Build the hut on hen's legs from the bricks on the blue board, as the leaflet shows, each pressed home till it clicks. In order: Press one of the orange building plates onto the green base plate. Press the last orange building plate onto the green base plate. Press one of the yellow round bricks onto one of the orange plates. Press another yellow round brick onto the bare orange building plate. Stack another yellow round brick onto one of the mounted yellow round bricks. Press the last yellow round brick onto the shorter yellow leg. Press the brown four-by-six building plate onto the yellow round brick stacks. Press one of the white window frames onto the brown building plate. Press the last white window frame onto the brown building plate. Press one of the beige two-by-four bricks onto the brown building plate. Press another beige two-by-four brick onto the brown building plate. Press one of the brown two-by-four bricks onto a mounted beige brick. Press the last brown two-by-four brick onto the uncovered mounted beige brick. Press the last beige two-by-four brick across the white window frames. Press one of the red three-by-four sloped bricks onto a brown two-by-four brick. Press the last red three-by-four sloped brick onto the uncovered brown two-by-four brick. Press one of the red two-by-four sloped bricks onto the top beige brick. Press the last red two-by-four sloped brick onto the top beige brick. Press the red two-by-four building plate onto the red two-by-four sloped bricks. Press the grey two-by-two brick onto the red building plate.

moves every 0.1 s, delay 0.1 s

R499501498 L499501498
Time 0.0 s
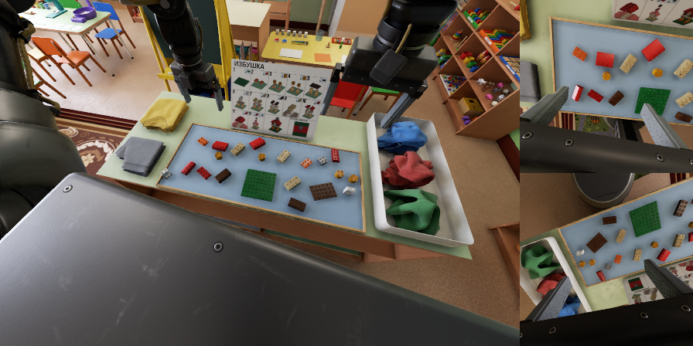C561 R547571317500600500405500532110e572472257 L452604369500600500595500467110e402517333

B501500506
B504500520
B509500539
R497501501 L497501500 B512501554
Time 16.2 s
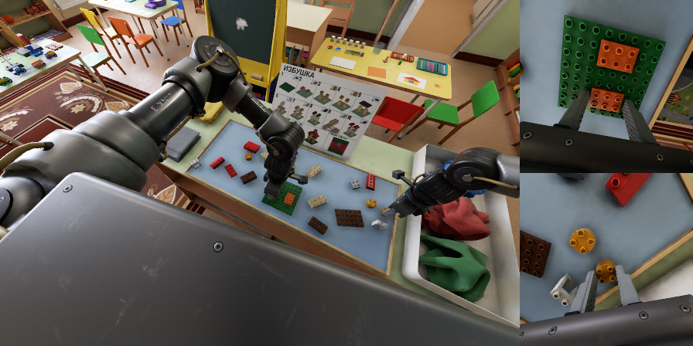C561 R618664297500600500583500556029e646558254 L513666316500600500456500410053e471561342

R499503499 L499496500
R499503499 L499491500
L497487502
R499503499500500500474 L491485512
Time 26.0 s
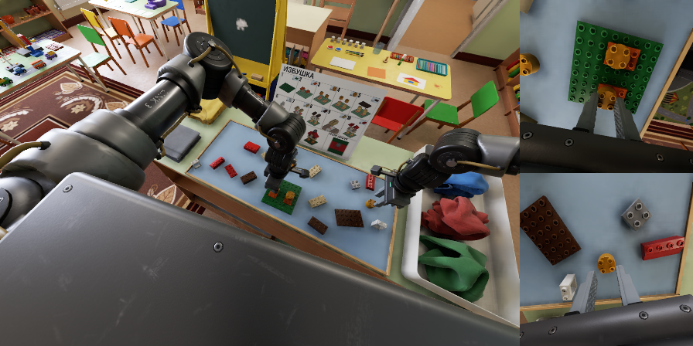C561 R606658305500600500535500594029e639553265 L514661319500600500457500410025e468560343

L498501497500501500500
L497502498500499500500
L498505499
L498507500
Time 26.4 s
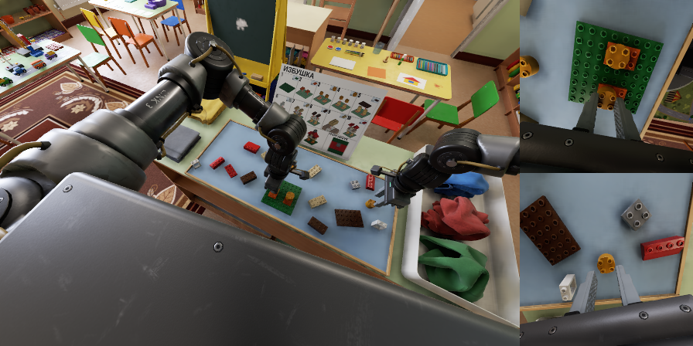C561 R606658305500600500535500594029e639553265 L513661319500600501455501411025e468560343

L498508500
L498507500
L498507499500500500500
hold
hold
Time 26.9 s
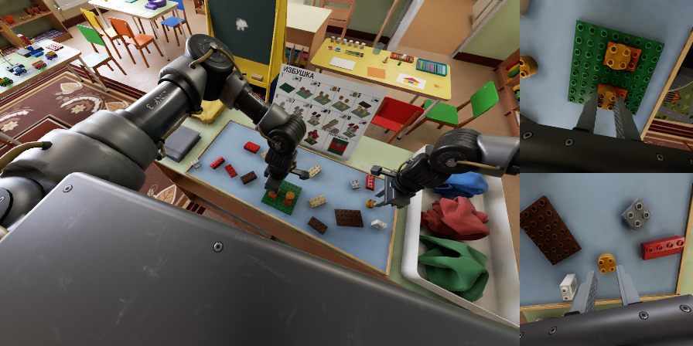C561 R606658305500600500535500594029e639553266 L514662319500600500456500410025e468561343

R499511500 L498505499
R499520501500501500500 L499502499
R499519500
R498511500500500500500 L499501499500500500512
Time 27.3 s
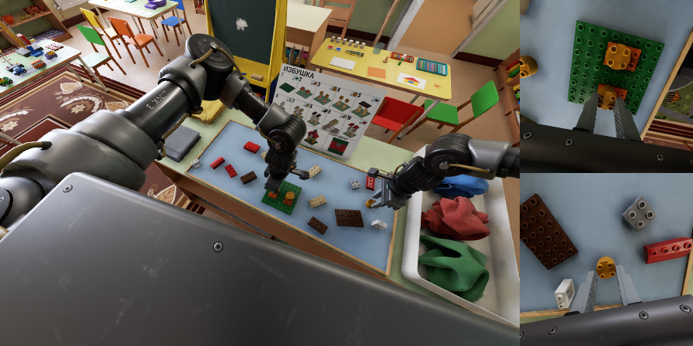C561 R606663305500600500536500593029e638555266 L514662319500600500456500410025e468561343

hold
R499502499500500500496 L499500499
L499498499
R499503499 L499495499
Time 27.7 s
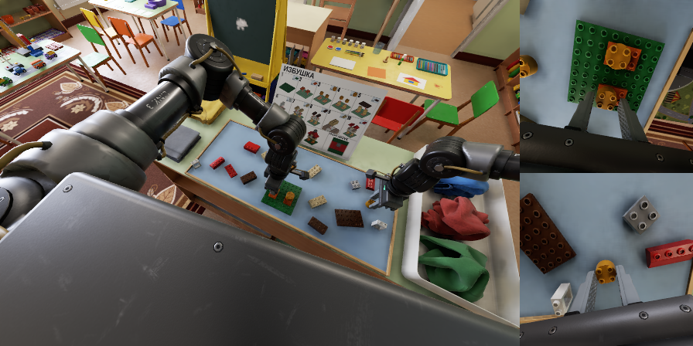C561 R606665305500600500535500594029e638557267 L514662319500600500456500410037e468561343

R499503499 L499492500
R499503498500500500474 L500488503
L503488515500499500500
L505490529500498500493e494487503
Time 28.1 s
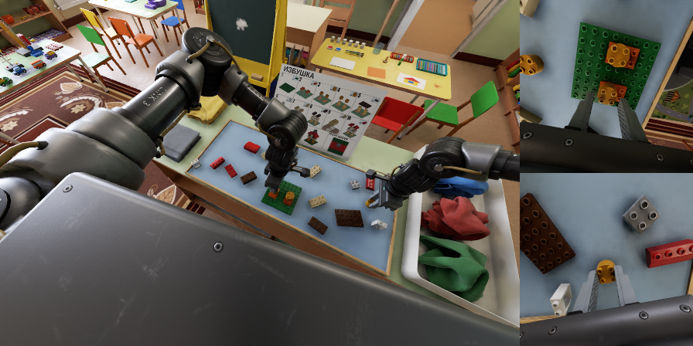C561 R606665305500600500536500593025e638558267 L514658320500600500455500410037e468558344

R499502498 L508493544500497500500
R499500498 L510495555500497500500
R498494499 L510497559500496500500
R495488500 L509498557500496500500
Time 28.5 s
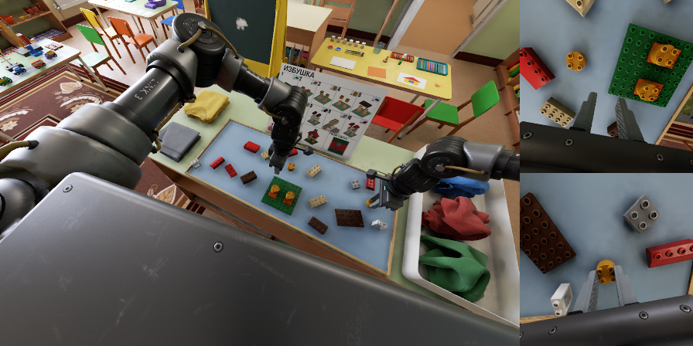C561 R606664305500600500536500593024e638557266 L518654340500600500459500409030e465553344

R483482500 L508498549
R470480501500501500500 L506498537501498499500
R455481503500502499500e477488529 L504499520e513501496
R444484504 L500501508e511502496
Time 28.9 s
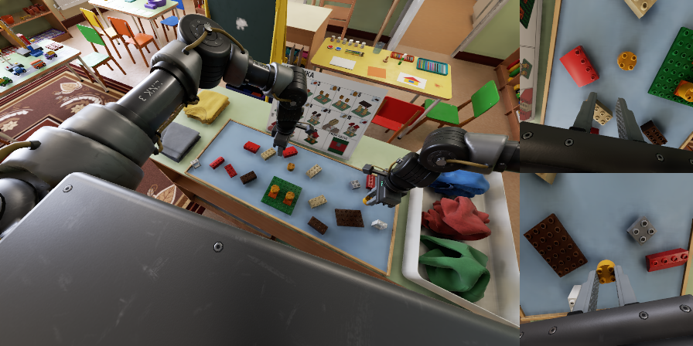C561 R598657306500600500537500593024e636554269 L521653359500600500463500407030e467553344

R440488504499502500500 L498501501e507504498
R438490504
R439495503500502500500
R439495504501502500500
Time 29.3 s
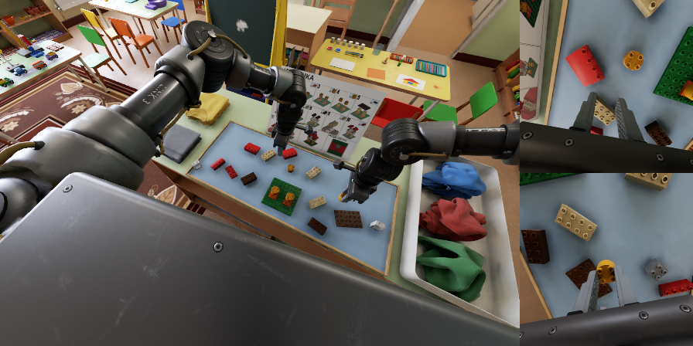C561 R573654308500600500539500592024e622553284 L521656360500600500463500407030e469555343

R440496503500503500500
R439497504
R440499504500502500500
R441501503500502500500
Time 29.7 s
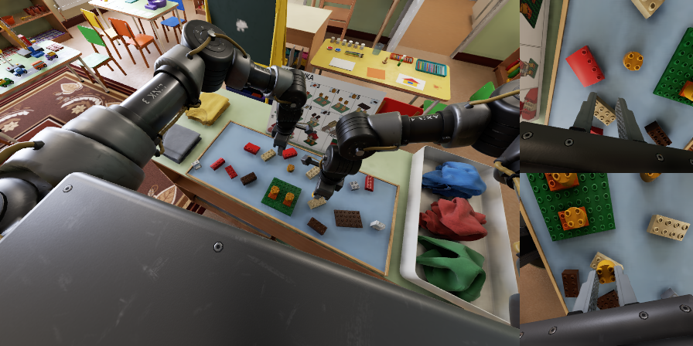C561 R548653310500600500542500591024e602554297 L521656360500600500463500407030e469555343

R450504502500502500500
R463507502
R478507501501501501500
R491506500
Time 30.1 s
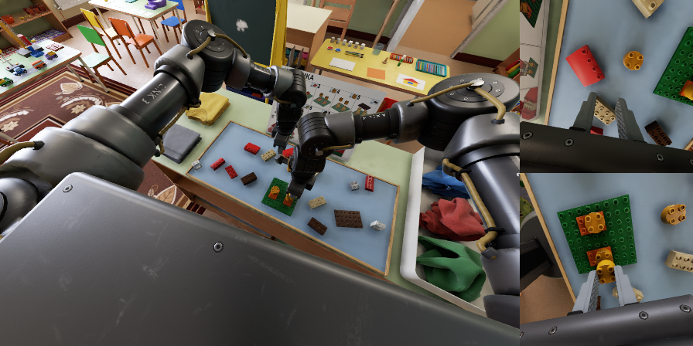C561 R529655311500600499544500590024e583557303 L522656360500600500463500407030e469555343

R498504499
hold
hold
hold
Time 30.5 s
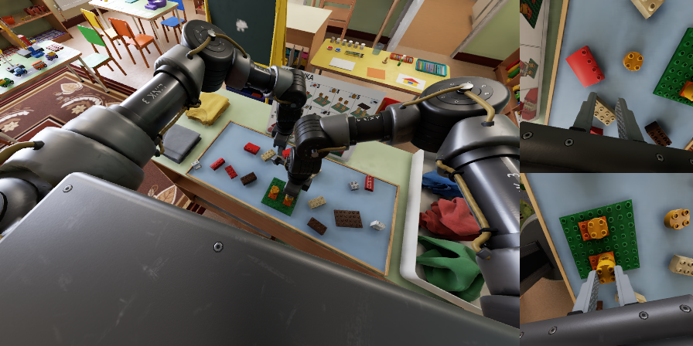C561 R528656311499600500545500590024e581559304 L521656360500600500463500407030e469555343

R500504499500501499500
R500508499
R499508499
R499506499
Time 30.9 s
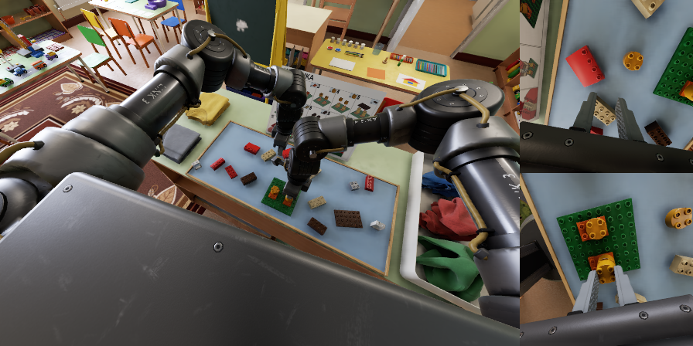C561 R528658311500600500545500589024e580560304 L521656360500600500463500407030e469555343

R499503500500499500500
R500501500500498500500
R500501499500501500500
R501501498500504500500
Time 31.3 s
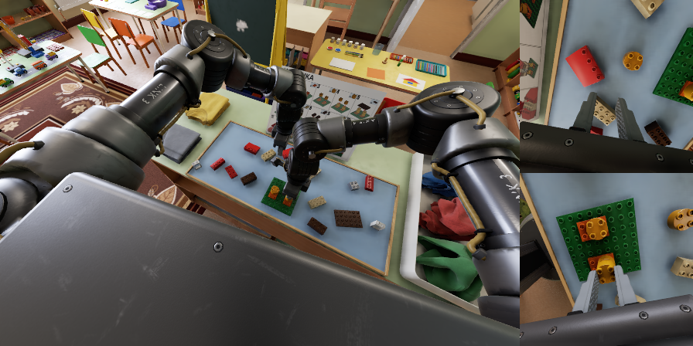C561 R528658312500600500544500590024e580561304 L521656360500600500463500407030e469555343

R499501497500502500500
R498501497500499500500
R498503498
R499506499 L499500499
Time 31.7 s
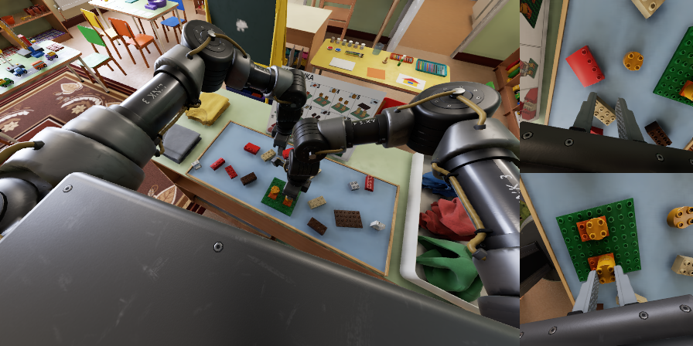C561 R528658311500600500546500589024e580561304 L521656360500600500463500407030e469555343

R500508499
R500509499
hold
hold
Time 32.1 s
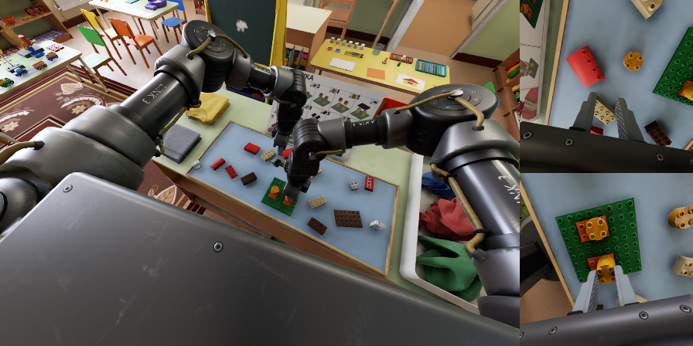C561 R528659312500600500546500589024e580562304 L522656360500600500463500407030e469555343

R500504499 L499501499
R500502499
R500501499
R499501498500500500512
R499500498
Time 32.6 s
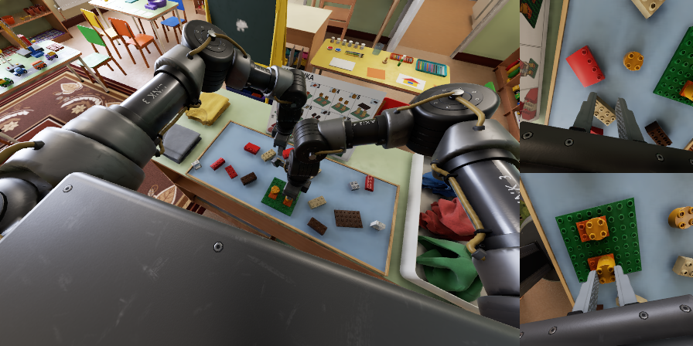C561 R528659311500600500546500589024e580562304 L522656360500600500463500407030e469555343

hold
R500498499
R500496499500500500526
R501491499
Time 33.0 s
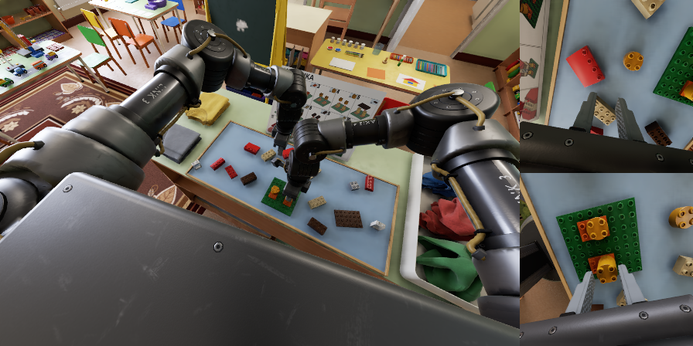C561 R528659311500600500546500589036e580562304 L522656360500600500463500407030e469555343

R504487497500499500500
R515489493500496500500
R529494488500493499500 L500500497
R545499482500491499500 L503500494
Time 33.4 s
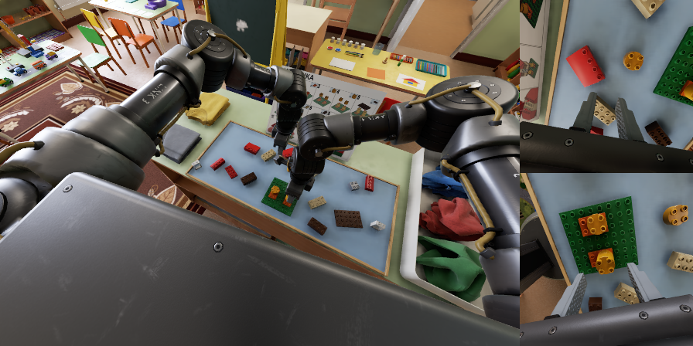C561 R531654310500600500543500590062e584558303 L522656360500600500463500407030e469555343

R555502478500489500500 L508500488
R560505476500487500500 L515501479
R561507476500487500500 L521502472
R562509476500487500500e558500463 L520506472
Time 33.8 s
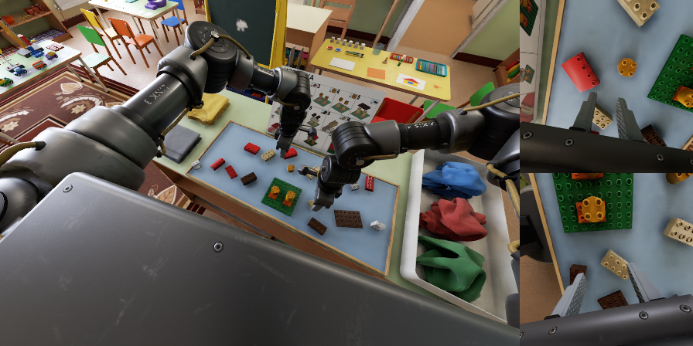C561 R552655302500600500529500596062e604557295 L525656356500600500463500407030e471556342

R558511477500487500500 L516510477
R549514480500489499500 L509511486
R537515485500492499500 L503508494
R521513491499495500500
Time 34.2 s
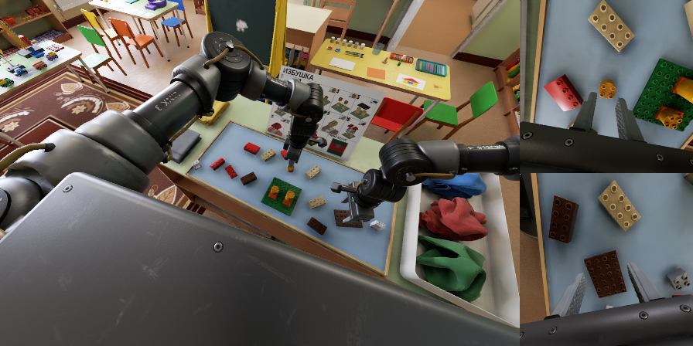C561 R576659293500600500511500599062e626557280 L532659347500600500463500407030e478559339

R507509496
R500505499
R499502499
hold
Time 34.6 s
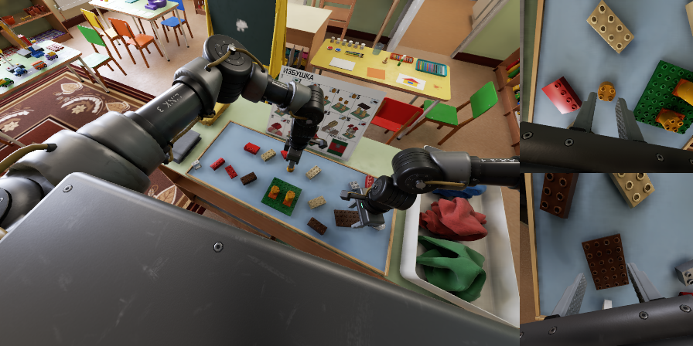C561 R582663291500600500506500600062e631560275 L533660347500600500463500407030e478560339

hold
hold
L498511498
L497520498
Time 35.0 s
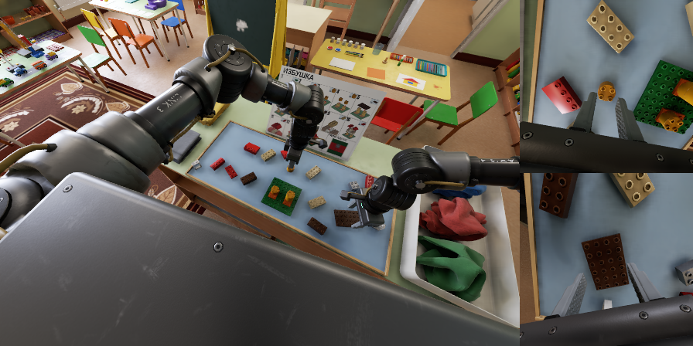C561 R582663291500600500506500600062e631560275 L533660347500600500463500407030e478560339

L498520498
L499511499500501500500
L499505499
L499502499500500500496
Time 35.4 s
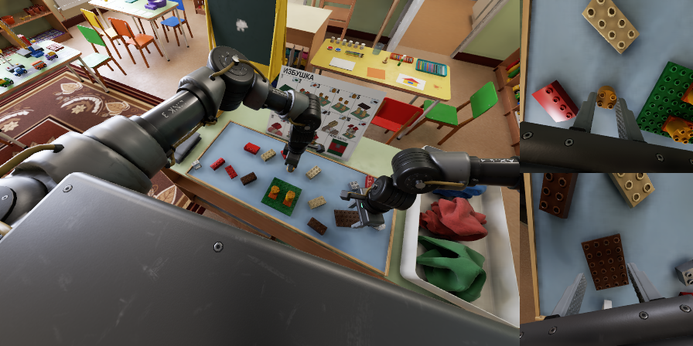C561 R582663291500600500507501600062e631560275 L532667346500600500463500407030e479564338

hold
L498502498
L498503498
hold
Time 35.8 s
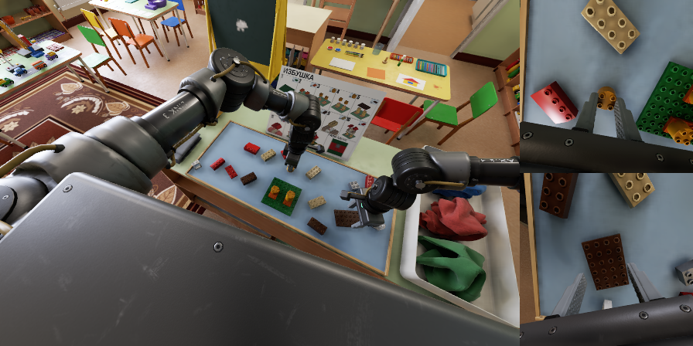C561 R582663291500600500507500600062e631560275 L532667347500600500463500407026e479565338

L498503498500500500474
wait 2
L498502498
L498500498
L498495498
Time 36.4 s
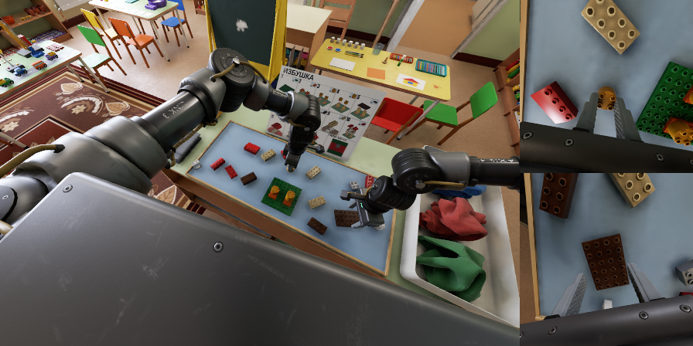C561 R582663291500600500507500600062e631560275 L532667347500600500463500407025e479565338

L496489496
L491484488500501500500
L485482478500502500500
L479481468500504500500
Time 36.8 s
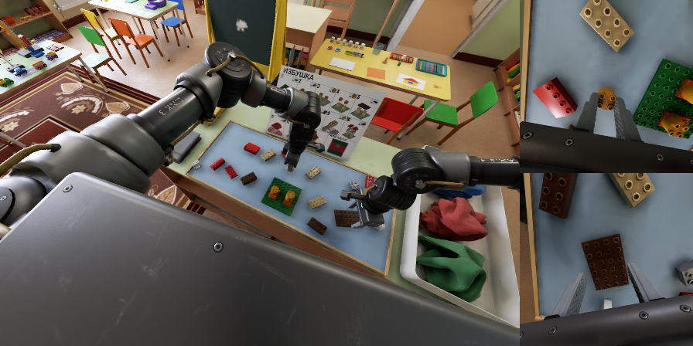C561 R582663291500600500507500600062e631560275 L531663345500600500462500407025e477562339

L474482462500504501500
L471485458499504501500
L472489459499504501500e488493505
L476495465499504500500
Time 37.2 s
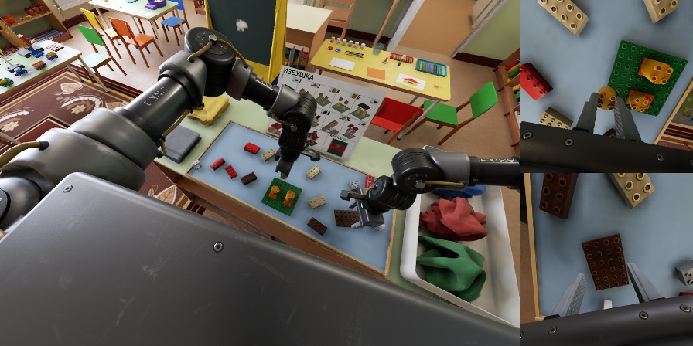C561 R582663291500600500507500600062e631560275 L521655330500600500457501410025e469557343

L481500473500503500500
L489503483
L494507491
hold
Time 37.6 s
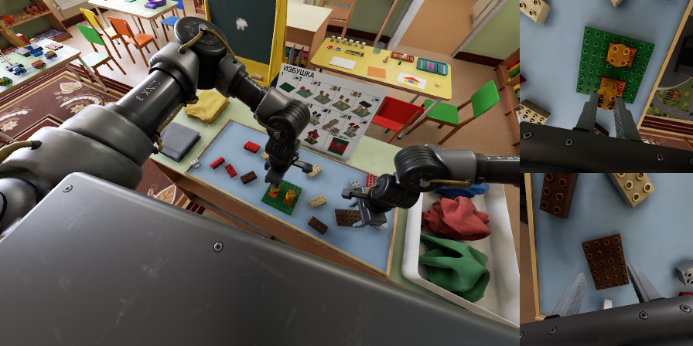C561 R582661291500600500507500600062e631558275 L514652319500600500454501411025e466554344

hold
L500501499
hold
hold
L499504499
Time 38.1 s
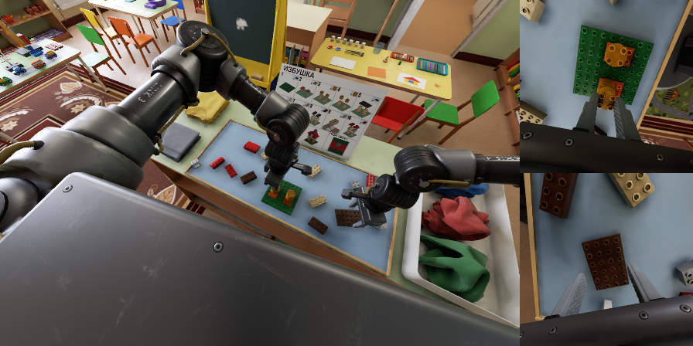C561 R582661291500600500507500600062e631558275 L514653318500600500454500411025e467555344

L500508499
L500509499
L499507499
L499503500500498500500
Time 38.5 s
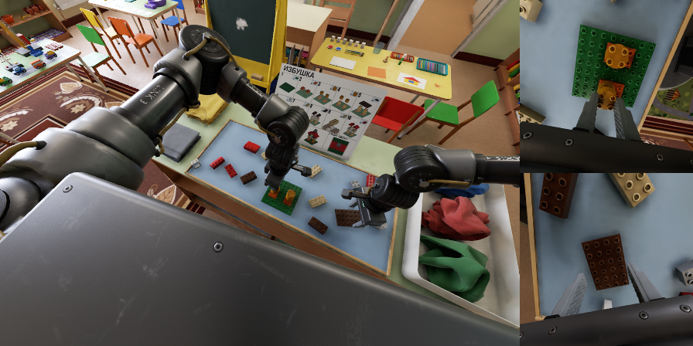C561 R582661291500600500507500600062e631558275 L514656318500600500453500411025e467557344

L499501500
L500501499500501500500
L500501498500504500500
L499501498500502500500
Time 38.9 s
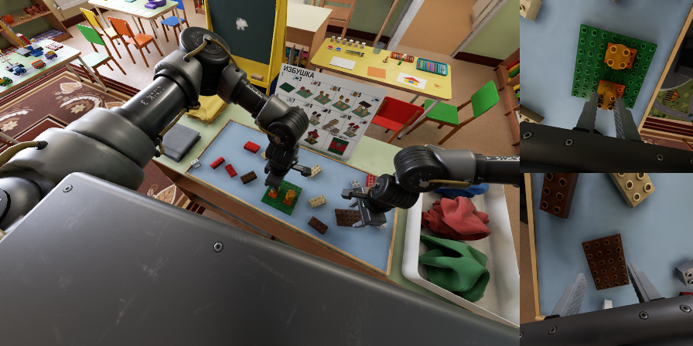C561 R582661291500600500507500600062e631559275 L514656319500600500454500411025e467558344

L497501498500499500500
L497503498
L498506499
L499508499
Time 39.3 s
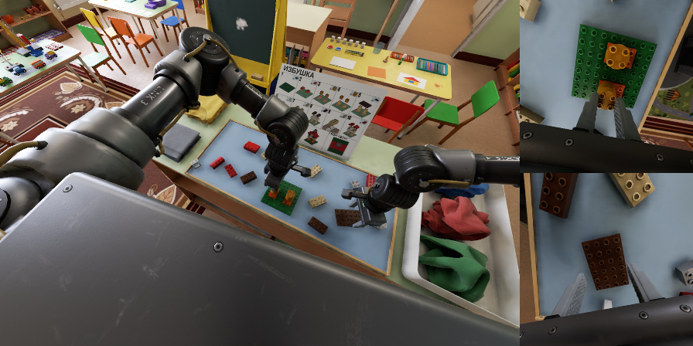C561 R582661291500600500507500600062e631559275 L514656318500600500453500411025e467558344

L498508499
L498507499
hold
hold
R499511501 L499504499
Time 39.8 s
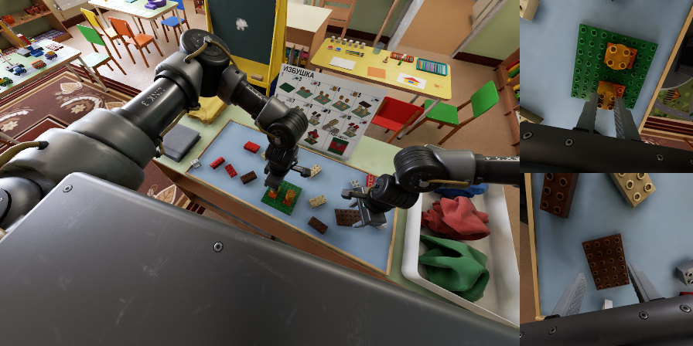C561 R582661291500600500507500600062e631559275 L514657319500600500454500411025e467559344

R499520501 L499502499
R499519500
R499511500 L499501499500500500512
R499505500501500499500
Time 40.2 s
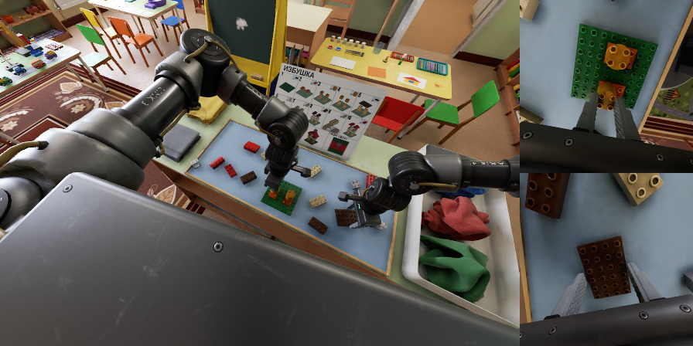C561 R582667291500600499506501600062e631563275 L514657318500600500453500411025e467559344

R498502499501500499495 L499500498
R498502499 L499498499
R499503499 L499495499
L498491499
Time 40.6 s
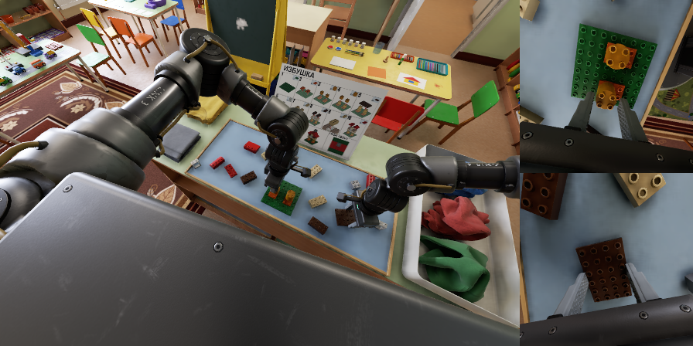C561 R582668292500600500506500600057e630564275 L514656318500600500453500411037e467558344

R500503499500500500460 L495488500500498500500
R500503499500500500460 L485488504500494500500
R500503499500500500490e498502501 L473490509500490500478e472490507
R500502499500500500490e498502501 L459492514500485500500e458490510
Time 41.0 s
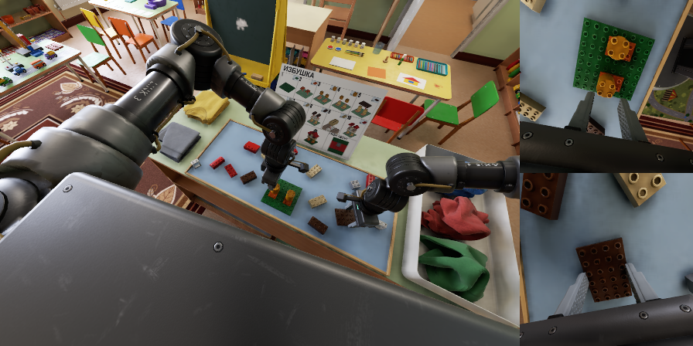C561 R582668292500600500506500600056e630565276 L509651320500600500459500409037e464555345

R499499499500500500490e499499501 L450494517500482500500
R499493499 L445495518500480500500
R495486500500501500500 L444496518500480500500
R484479504500503500500 L442497518500479501500
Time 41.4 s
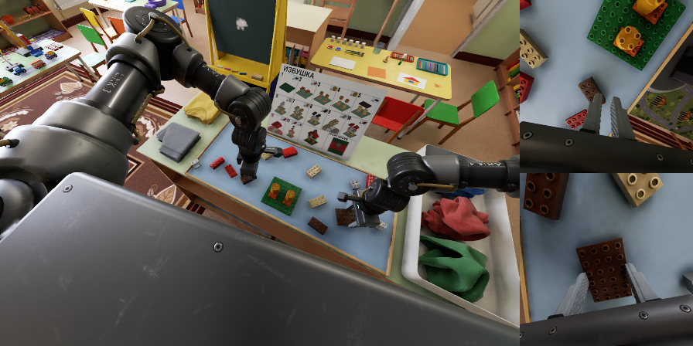C561 R582666292500600500507500600056e630564275 L489649327500600500484500401015e443551348

R471476509500505500500 L443498518500479501500
R458477515500508499500 L443498519500480500500
R448480519500510499500 L443499519500480500500e439498484
R443483520500511500500e449490537 L443500519500480500500e444497481
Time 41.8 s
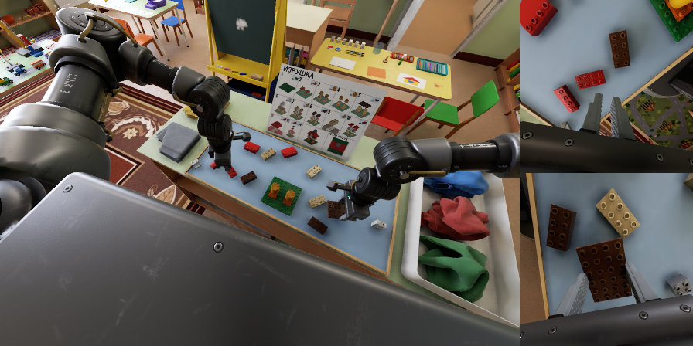C561 R569657297500600500516500599056e622558283 L465647335500600500514500401015e415551345

R442486520500511500500 L443501518500479500500e448499478
R442488520500511500500 L444502518500479500500
R443493519500511500500 L446506517500480501500
R443494520501511501500 L454509515500483501500
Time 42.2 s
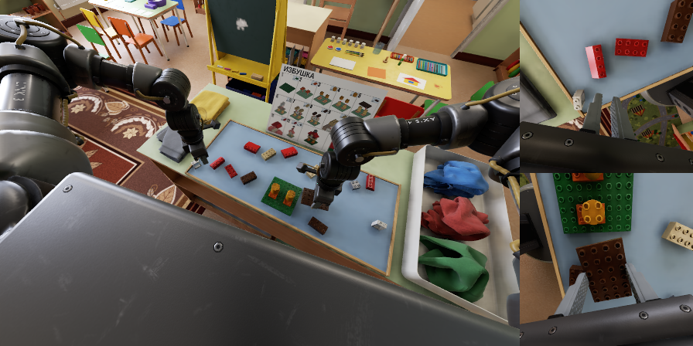C561 R545651305501600500531500595056e600554298 L442648343500600499543499410015e390550335

R445496519500511501500 L465512511501487501500
R454501516500509500500 L480512506501493500500
R465504512501507500500 L492509503
R480506506 L499505500500499500500
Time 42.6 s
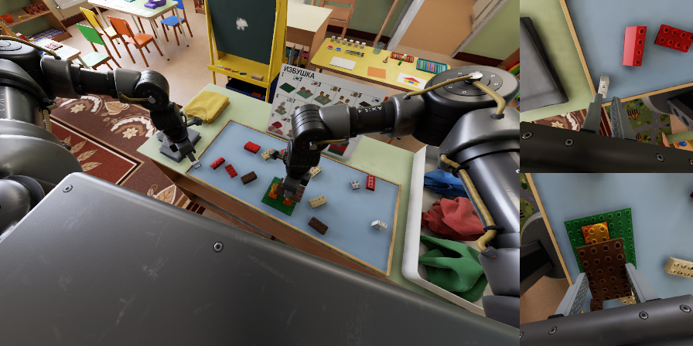C561 R524650313501600499545500590056e580555304 L430652348500600500556500417015e379553327

R493506502
hold
R500502499500500500500 L500500498
hold
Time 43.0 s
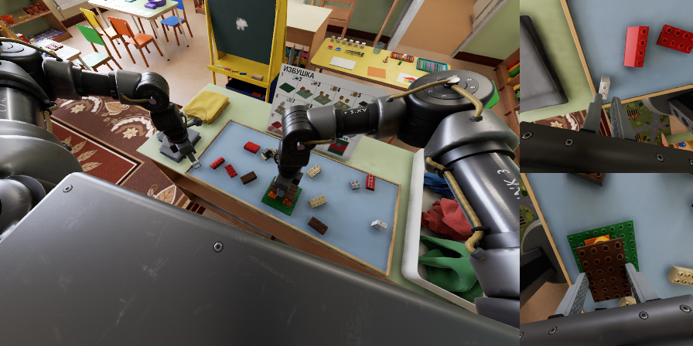C561 R520652315500600500546500589056e574557305 L429653348500600500557500418015e378554327

hold
hold
hold
R501501498 L501500499
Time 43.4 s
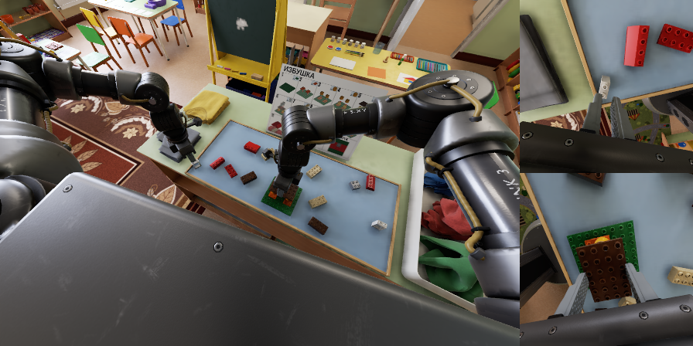C561 R520652315500600500546500589056e574557305 L429653348500600500557500418015e379554327

R502501498 L501500499
R501501498
hold
hold
R499504498500501500500
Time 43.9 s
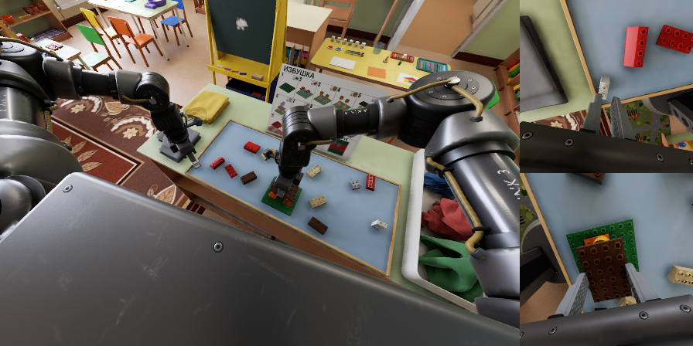C561 R521652315500600500546500589056e574557305 L429653348500600500557500418015e379554327

R499507498
R499508499
R499506499
R499503500500499500500
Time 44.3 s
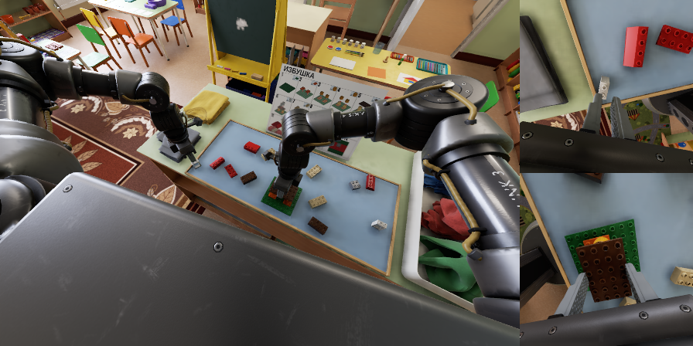C561 R521654315500600500547500588056e574559305 L429653348500600500557500418015e379554327

R499501500500498500500
R500501499500500500500
R501501497500503500500 L500501499
R499501496
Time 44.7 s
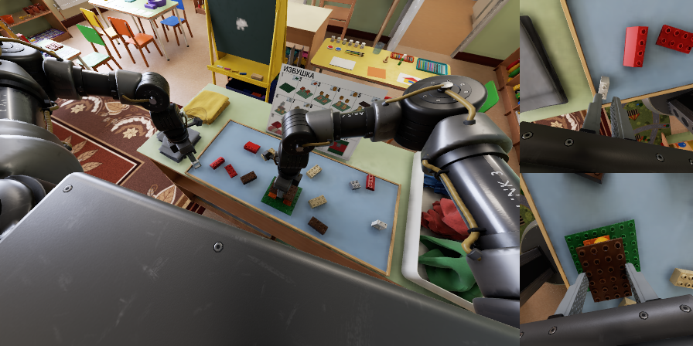C561 R521655315500600500547500588056e574559305 L430653348500600500557500418015e379554327

R497502497500500500500
R498505498
R500509498
R500512498
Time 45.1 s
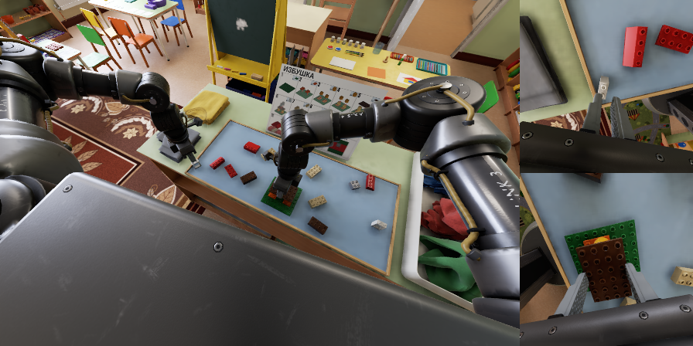C561 R521655315500600500548500588056e573560306 L430653348500600500557500418015e379554328

R501514498
hold
hold
R500507498 L499507504500499500500
